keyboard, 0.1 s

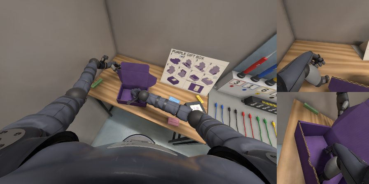R -31 707 369, 0 100 2, -50 -2 86, 93, tips 15 -8 124, 21 98 126, 4 101 126, -13 103 121, -27 98 105. L -162 605 586, 65 74 -19, -17 -11 -98, 39, tips 15 -20 125, 21 -74 126, 4 -75 125, -12 -75 121, -27 -77 109. Base. Head 5 59. Camera 723, 0 85 52, 100 0 0

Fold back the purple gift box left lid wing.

R> z3 middle 0 1 0 L> x1
